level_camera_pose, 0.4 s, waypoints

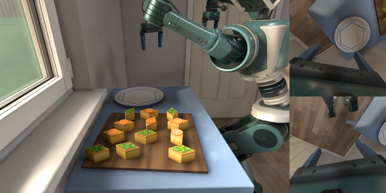R 390 95 1139, 0 100 0, -76 0 -65, 110. L 34 135 995, 0 100 0, -76 0 -65, 110. Base. Camera 1163, -2 40 92, 100 5 0
R597524535500600500424500435110 L509534499500600500424500435110 B500500500

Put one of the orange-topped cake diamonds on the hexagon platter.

L500557471520597514429525434110
